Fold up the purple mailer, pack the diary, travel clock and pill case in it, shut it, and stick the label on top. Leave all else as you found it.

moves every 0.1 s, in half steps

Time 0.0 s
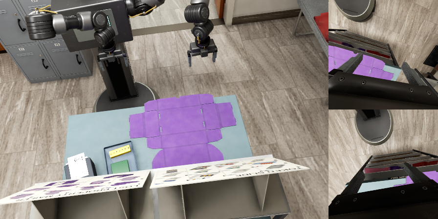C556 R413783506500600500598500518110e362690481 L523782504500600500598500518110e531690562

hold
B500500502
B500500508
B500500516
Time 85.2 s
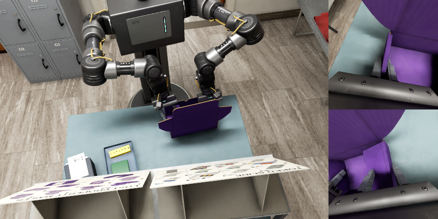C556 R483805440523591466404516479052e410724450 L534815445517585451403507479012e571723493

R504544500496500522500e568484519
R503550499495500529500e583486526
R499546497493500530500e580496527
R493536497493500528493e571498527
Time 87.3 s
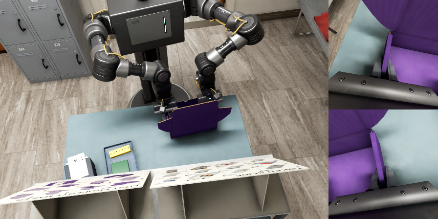C556 R478816438508592462402500479019e422722453 L534815443516586451402507480012e572723493

R502482490494498504500
R503482479487498505500
R504486469481500507500 L506510496
R505490467479500508500
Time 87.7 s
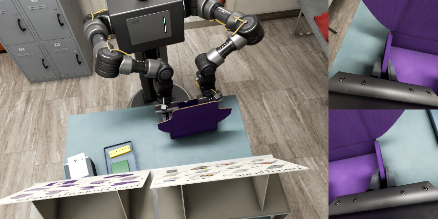C556 R479812433504588453402493479016e425720455 L534815443516586451402507480012e572723493

R506494469481498507492
R502504481488498503500
R501512489
R497518492
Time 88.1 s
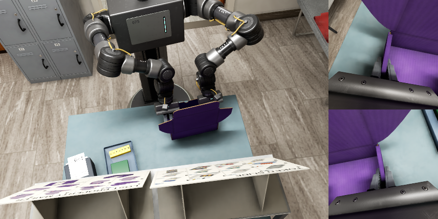C556 R480812431505585448403492477011e427720456 L534815443517586451403507479012e571723493

R497524492496504505496
R497530492
R497536492
R497542492
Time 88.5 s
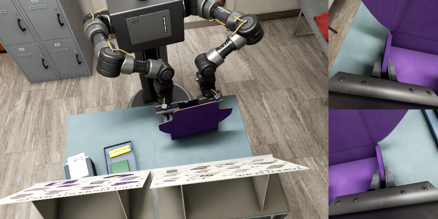C556 R480812431507584446403493478012e427721455 L534815443517586451403507479012e571724493

R496546494500504509510
R496548494502502510503
R496546494502502510507
R497534492
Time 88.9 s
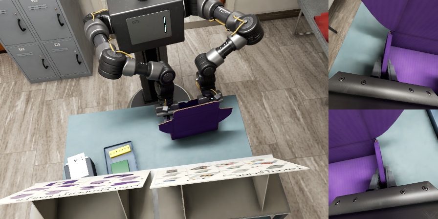C556 R480816431504586449403491478015e428723455 L534815443517586451403507479012e571723493

hold
R499532488
hold
R499530488
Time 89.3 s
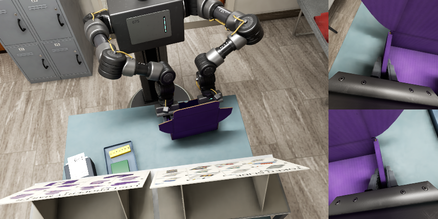C556 R479816432503587450403491478019e428723455 L534815443517586451403507479012e571724493

hold
hold
R500526487
R500514487
R500502487e516496508
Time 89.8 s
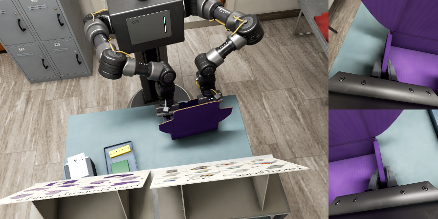C556 R479816432503587450403490478019e428723455 L534815443517586451403507479012e571723493

R502502487
R501506489492502498490
hold
R499512493 L502510496
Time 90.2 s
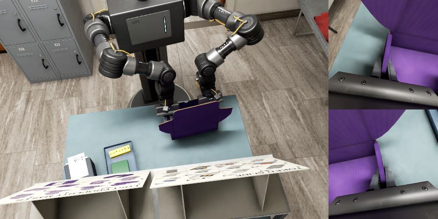C556 R480815431504586449403491479013e429722456 L534815443517586451403507479012e571723493

hold
hold
R500512487494500504496 L504510491
R504512478 L507510486497498492500
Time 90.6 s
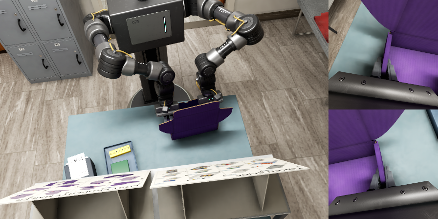C556 R480815430505586449403493478012e428722455 L534815442517586451403507479012e571723493

R511512463493498506500 L513510473498496490500
R517512450493496506500 L519510465497494492500
R523512438493494506500 L523510456497492492500
R526512432493494506500 L526510450497492492500
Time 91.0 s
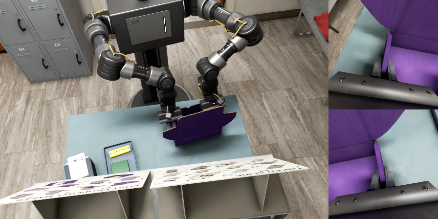C556 R484815421508586449404493473012e427724455 L538815435519586452404507474012e571725492

R528512427493494506500 L528510447497492492500
R530512423493494506500 L529510443498490490500
R529512425493494506500 L528510445498490490500e469504481
R527512429493494506500 L527508448497490492500
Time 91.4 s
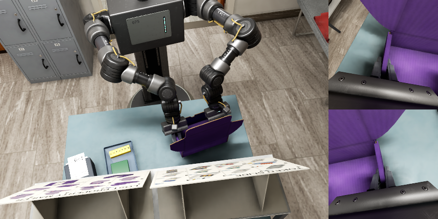C556 R490815406511586450406493466012e429727455 L543815424522586453406507468012e569726491

R523512438493496506500e533536509 L524508454497492492500
R519512447493498506500e533536509 L521508461498494490500
R513512459491498505500 L516508472498494490500
R508512473 L510510483
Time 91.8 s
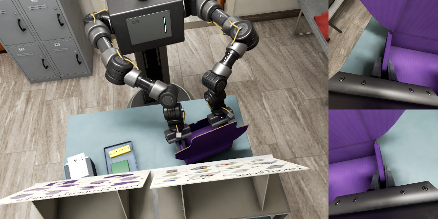C556 R494815397513586450408493463012e433732456 L546815418524585454407507465012e566727489

R503512484 L507510490
hold
hold
hold
R496514494 L501510498 B502500500
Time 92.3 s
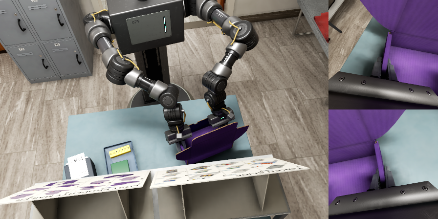C556 R494815397514586450408493462012e434733456 L546815417524585454407507464012e566728489

R494514499493504506500 L498510504 B505500501
R492514503 L498510508 B507500502
R492514507 L497510512 B509500503
R490512511 L495510515 B510500504
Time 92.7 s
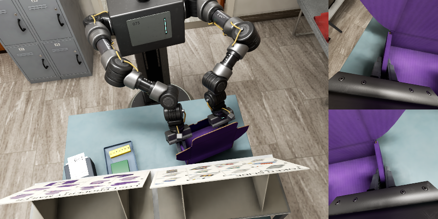C556 R495815397514586450408493462012e433732452 L546815417525585454407507464012e567727487

R488514516 L494510517498500490500 B512500505
R487514518 L493510519 B513500505
R488514521493504506500 L493510523500500491500 B515500505
R485514522493506506500 L491510523 B515500505
